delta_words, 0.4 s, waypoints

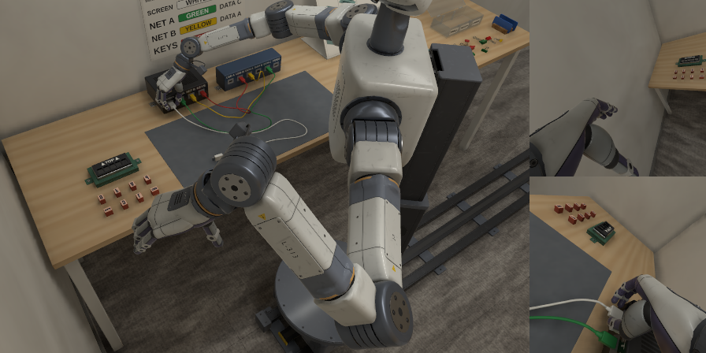R -294 1048 1256, -2 100 -2, -84 -2 -55, 23, tips 14 28 125, 23 66 125, 6 66 125, -10 43 56, -22 42 51. L -111 619 406, 0 100 0, 99 0 -10, 96, tips 15 12 123, 21 -106 124, 4 -106 125, -13 -107 122, -28 -104 102. Base. Camera 1097, 3 75 66, 100 -4 0

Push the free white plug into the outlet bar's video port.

R up 5 open 5t501497499i500502500m500502500r500497508l501498507 L right 0 B500500500
